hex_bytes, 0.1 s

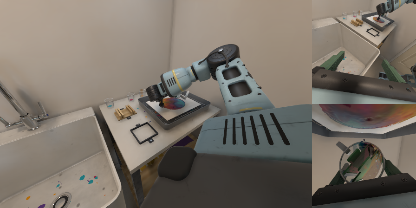R 134 267 622, 69 17 70, -72 23 65, 88. L -308 240 4, 34 50 80, 92 -1 -39, 110. Base. Head -58 32. Camera 405, 0 52 85, 100 0 0

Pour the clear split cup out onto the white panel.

80080080080080080041E800800800800800800000800800800800800
